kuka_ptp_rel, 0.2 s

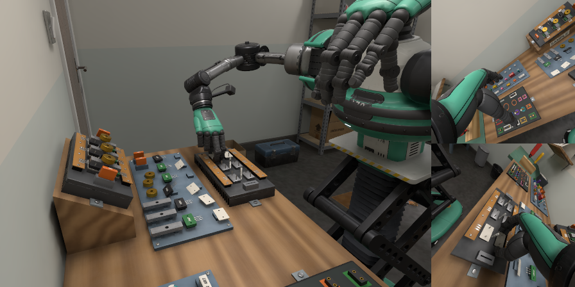R joints 101 68 -101 107 120 -59 -59, 450 -191 46, 0 1 -100, 5 100 1, 36, tips 15 20 125, 24 70 125, 7 71 125, -10 41 59, -22 41 54. L joints 128 71 -79 121 90 -95 50, 432 242 319, 0 0 -100, -100 0 0, 96, tips 15 12 123, 21 -106 124, 4 -106 125, -13 -107 122, -28 -104 102. Torso joints 223. Base. Camera 736 500 387, -36 -85 -38, -92 39 0

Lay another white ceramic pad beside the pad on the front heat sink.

R: PTP_REL {A1 1.56, A2 -0.24, A3 -2.02, A4 -0.10, A5 0.66, A6 0.62, A7 -0.42}
R: GRIP(35.6)
R: SET_thumb({thumb_x -0.9, thumb_y -6.1, thumb_z 0.1})
R: SET_index({index_x 0.3, index_y 4.7, index_z 0.8})
R: SET_middle({middle_x 0.1, middle_y 3.7, middle_z 0.8})
L: PTP_REL {A1 -0.05, A2 0.02, A3 -0.04, A4 0.02, A5 -0.04, A6 0.05, A7 0.00}
